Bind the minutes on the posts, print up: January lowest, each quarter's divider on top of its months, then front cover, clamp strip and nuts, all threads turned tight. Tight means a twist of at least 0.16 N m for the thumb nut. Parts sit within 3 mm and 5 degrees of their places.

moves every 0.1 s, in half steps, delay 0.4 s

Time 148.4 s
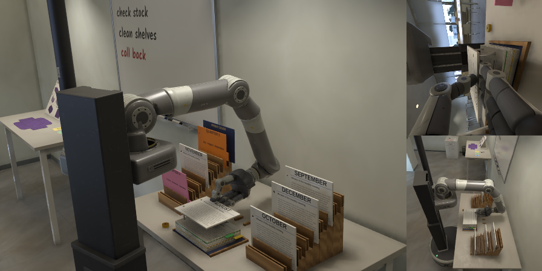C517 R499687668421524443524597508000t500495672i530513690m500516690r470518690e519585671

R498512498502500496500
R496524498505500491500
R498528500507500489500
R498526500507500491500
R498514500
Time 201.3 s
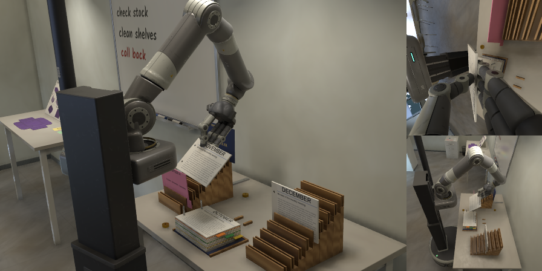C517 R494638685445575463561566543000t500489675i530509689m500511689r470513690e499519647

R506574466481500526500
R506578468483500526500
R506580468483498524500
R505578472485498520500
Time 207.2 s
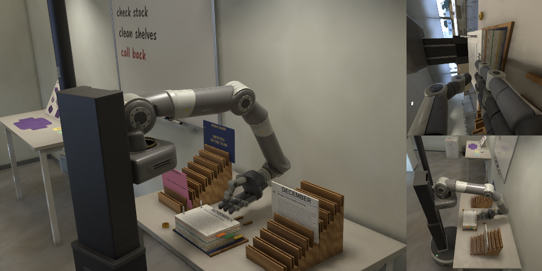C517 R512690665425529441528595512006t500482676i530510689m500511689r470513690e524588663

R526434471522500472500
R526434471521500474500
R526436469521500474500
R526438467522500472500
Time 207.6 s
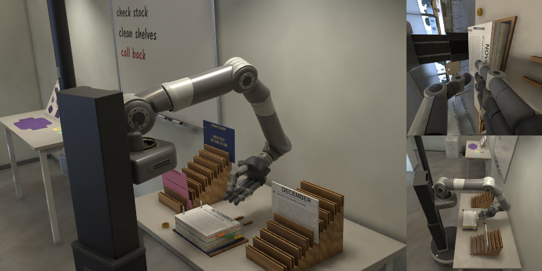C517 R517678661432549445543587525006t500481675i530510689m500511689r470513690e525565654

R526442467522500472500
R528446465521500474500
R531450461521500474500
R531456459522500472500
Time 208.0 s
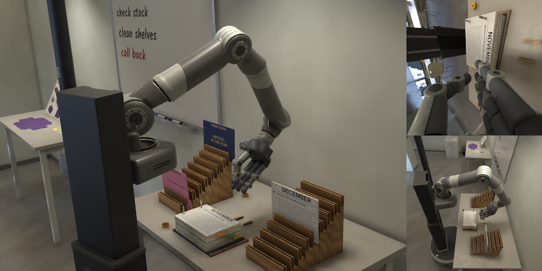C517 R523664655445571456560570538006t500481676i530510689m500511689r470513690e519538640

R531462458522500472500
R532466456522500472500
R534472454522500472500
R536478452522500472500
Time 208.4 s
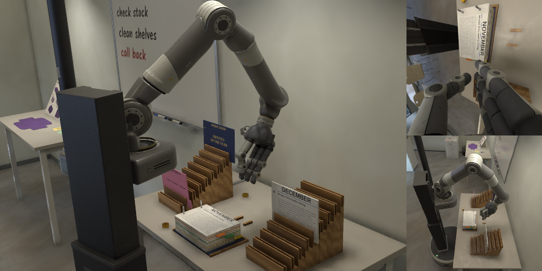C517 R529654649460586467571552547006t500481675i530510689m500511689r470513690e506518626

R538484450522500472500
R539488448522498472500e453478454
R539492448522498472500e459484453
R539496448522500472500e467490454
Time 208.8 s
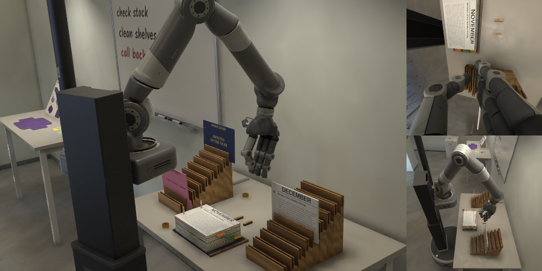C517 R537645638482597485581523555006t500481676i530510689m500511689r470513690e491506616

R536500452519500474500
R531504458517500476500
R522510468514500482500
R513514479509500489500
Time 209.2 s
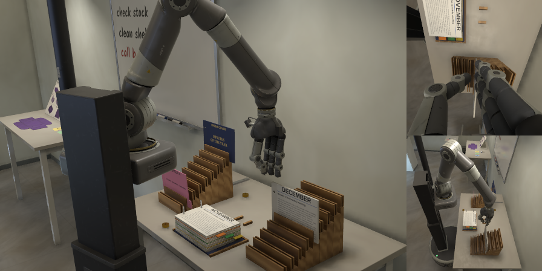C517 R546642627504600501582496557006t500481676i530510689m500511689r470513690e480501606

R507510491
hold
hold
hold
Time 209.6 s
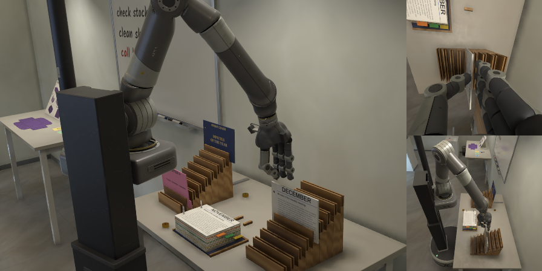C517 R554643618521597514580475555006t500481676i530510689m500511689r470513690e477501596

hold
hold
hold
R504512499500506500500
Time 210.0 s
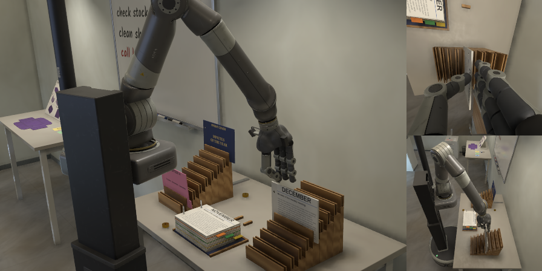C517 R555645617523596515579473555006t500481676i530510689m500511689r470513690e477502593

R506524497500510500500
R506530497500508500500
R504530497500506500500
R502530498
R500530500500498498500
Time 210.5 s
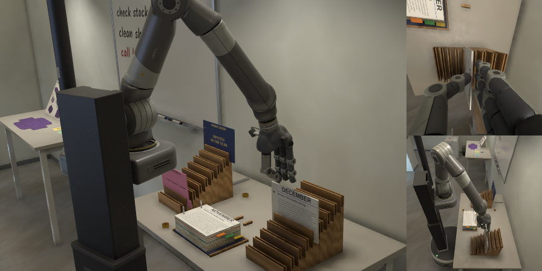C517 R555646616523596515580473553006t500481676i530510689m500511689r470513690e478502594

R496528500500492500500
R496524498500488500500
R496514498
hold
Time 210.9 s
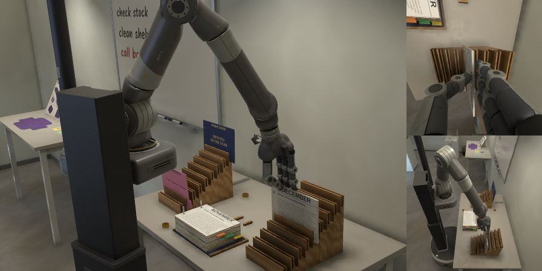C517 R556652616523596514583473549006t500481676i530510689m500511689r470513690e484505594

hold
Rt500511498
Rt500512497
Rt500512497
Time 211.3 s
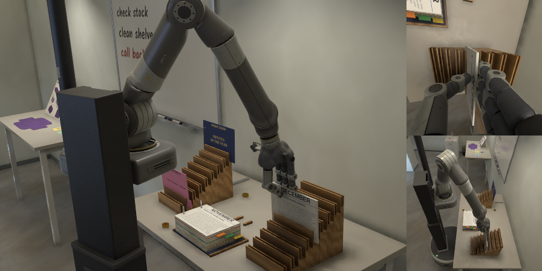C517 R555658616523596516579472554007t500481676i530510689m500511689r470513690e488508591

R500500500t500513495
Rt500514494
Rt500514493
Rt500515492
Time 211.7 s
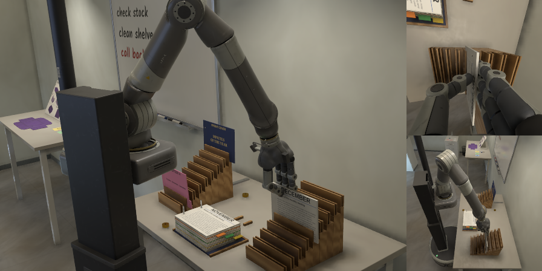C517 R555658616523596516579472554001t500487675i530510689m500511689r470513690e488508591

Rt500516491
Rt500517490
hold
hold
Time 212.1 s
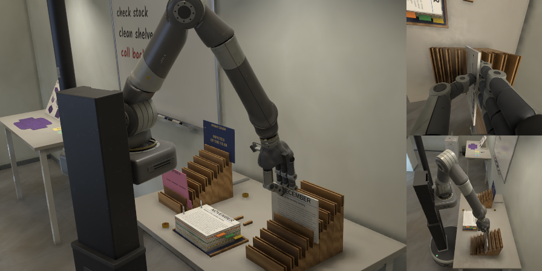C517 R555658616523596516580473554000t500491674i530512689m500514690r470515690e488508591

R498498498
R496498498
hold
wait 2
Rt500508496
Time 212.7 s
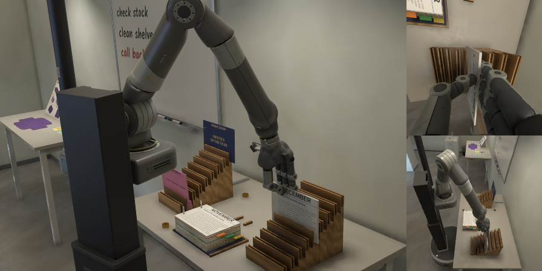C517 R555657615522596516580473554000t500493672i530514690m500516690r470517690e488508591

Rt500512494
Rt500514493
Rt500514493
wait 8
R500476498
R500450500
R498426502
R493416505498500502500
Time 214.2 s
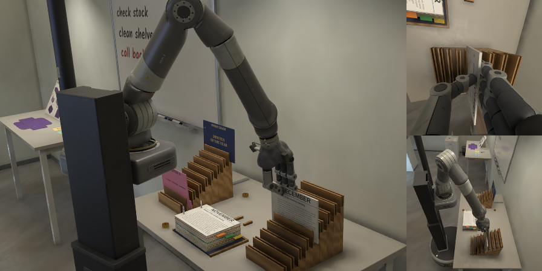C517 R555657615522596516580473554000t500493673i530514690m500516690r470517691e487508591

R479444526493498511500e461474538
R458482549485500522500t500506496e498488548
R451508558480500528500t500507496e522498551
R451516558480500530500t500509495
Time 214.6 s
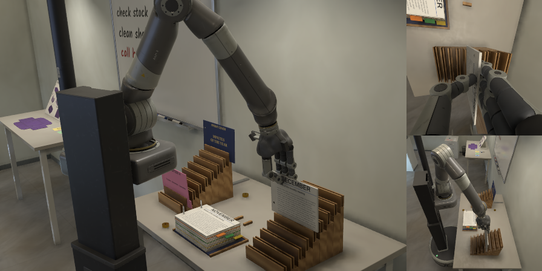C517 R554645615522596515580473554000t500494673i530515690m500516690r470517690e480503592

R449520556480500530500t500511494
R449520554478500528500t500513493
R449524554478500528500t500514493
R451524556480500528500
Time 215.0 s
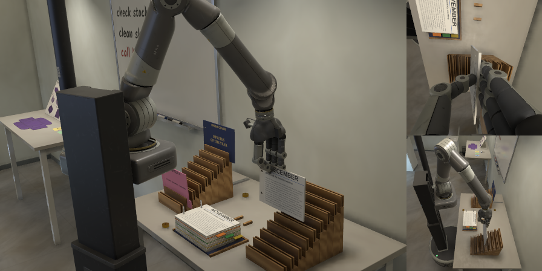C517 R547641624509599506582489556000t500494673i530515690m500516690r470517690e476499601

R453524553480500530500
R454526549480500530500
R454528547480500530500
R456526545480500530500e565558544
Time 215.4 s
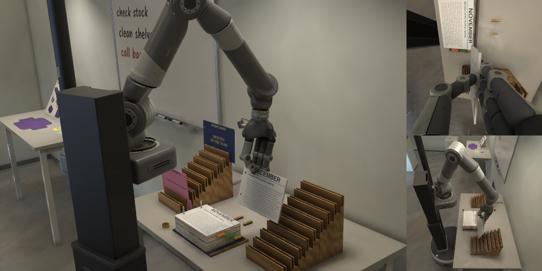C517 R533647637484598489581519555000t500494673i530515690m500516690r470517691e487503611

R458526543480500530500e563564546
R459528539480500530500e558568551
R461530536478500530500e554572555
R464530532478500530500e550578554
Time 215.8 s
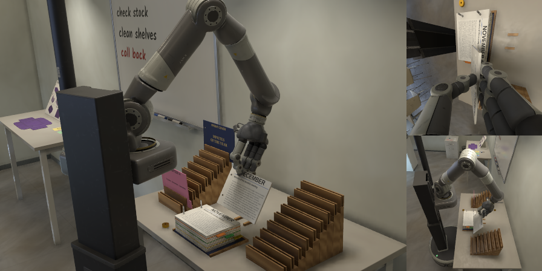C517 R522653648463589475574545550000t500495673i530516690m500517690r470518691e501513621

R466530528480500530500
R469530524480500530500
R469532522480500530500
R469534522478500530500
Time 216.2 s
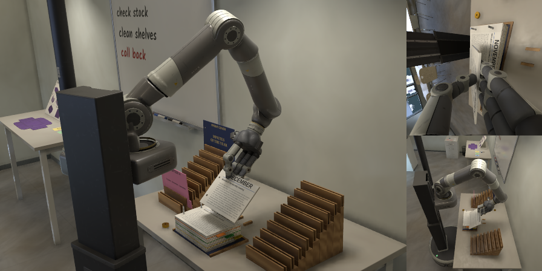C517 R513658656444573461561568541000t500495673i530516690m500517690r470518691e514528632

R469538522478500530500
R469544520480500530500
R472550517483500526500
R476552513485500520500
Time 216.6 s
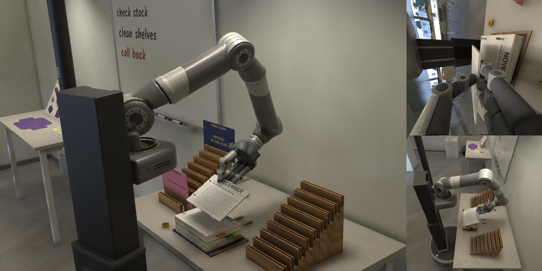C517 R506665661429552452543586529000t500495673i530516690m500517690r470518691e523547644

R485546508490500513500
R492534503495500507500
R496518501
hold
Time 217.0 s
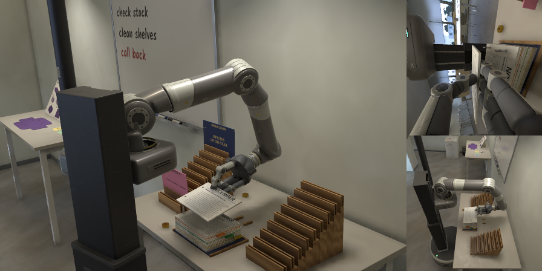C517 R499675665421528446523596516000t500495673i530516690m500517690r470518691e526570655

hold
hold
hold
R502504502494498501500
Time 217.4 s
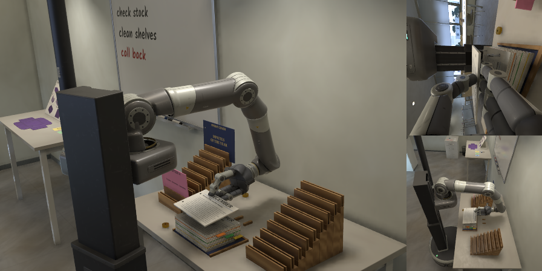C517 R498681666420522445518598513000t500495673i530516690m500517690r470518691e526582659

R501510504490498501500
R500514504492498501500
R500518500
R500516498e502520500
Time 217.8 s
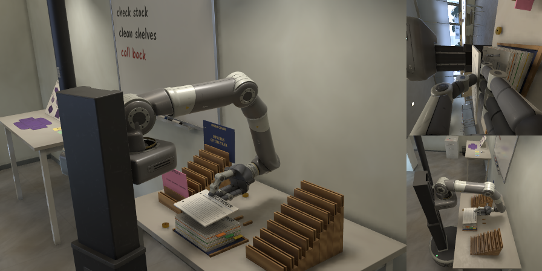C517 R498681666420522445518597513000t500495673i530516690m500517690r470518691e526582659

R500514500e500516498
R502510502e500514502
R504508502t500503497e500514504
R502508500t500502498e500510502
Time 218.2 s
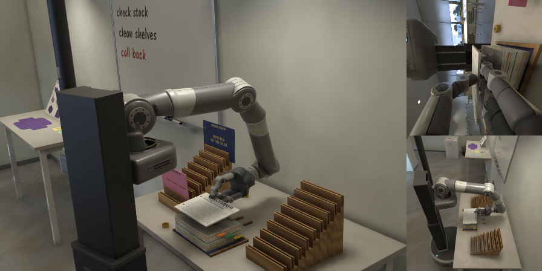C517 R498684667420519443518598508000t500495673i530516690m500517690r470518691e524587662

R500508498i500496499e500506500
Rt500505497m500495499r500494499e500502500
Rt500508496i500499500
Rt500511495
